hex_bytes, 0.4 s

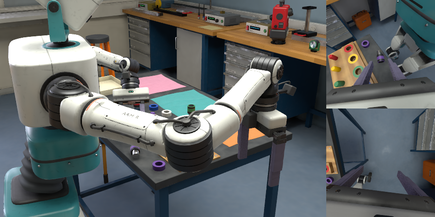R 232 513 829, 0 100 0, 35 0 -94, 128. L -113 596 1192, 8 79 -61, -99 1 -11, 56. Base. Camera 628, -1 39 92, 100 2 0

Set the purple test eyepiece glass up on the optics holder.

8008008008008008000007FB7F181682E84C78D8A2800800800
